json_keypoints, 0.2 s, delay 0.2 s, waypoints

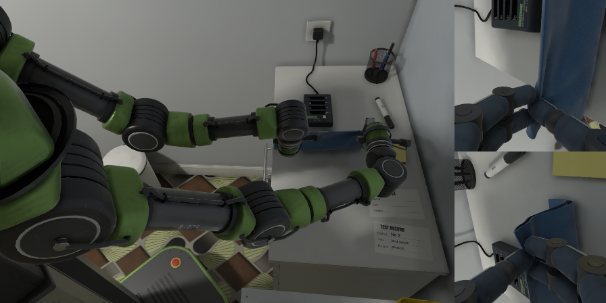R 790 -227 666, 53 51 -68, -48 -48 -73, 0, tips 0 -7 146, 12 4 147, -12 5 147. L 631 -70 667, 54 54 -64, -46 -45 -77, 0, tips 0 7 145, 12 -4 147, -12 -4 147. Camera 147 -516 1480, 30 51 -81, 77 -62 -11
{"right": {"points": [726.0, -288.2, 747.1, 794.5, -222.5, 672.9, 784.9, -232.2, 658.3], "thumb": [0.0, -7.0, 145.9], "index": [11.5, 4.2, 147.3], "middle": [-11.5, 4.6, 147.5]}, "left": {"points": [566.2, -135.5, 744.3, 626.4, -74.7, 659.6, 635.5, -65.6, 675.0], "thumb": [0.0, 7.5, 145.4], "index": [11.5, -4.0, 146.9], "middle": [-11.5, -4.1, 146.9]}}

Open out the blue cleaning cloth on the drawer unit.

{"right": {"points": [710.6, -313.6, 717.4, 770.1, -253.0, 632.0, 759.3, -263.8, 619.2], "thumb": [0.0, 4.6, 140.6], "index": [11.5, -4.8, 143.2], "middle": [-11.5, -5.4, 143.2]}, "left": {"points": [548.5, -158.9, 715.5, 600.7, -106.4, 620.5, 611.1, -96.0, 634.1], "thumb": [0.0, -4.7, 139.8], "index": [11.5, 5.7, 142.1], "middle": [-11.5, 5.6, 142.2]}}
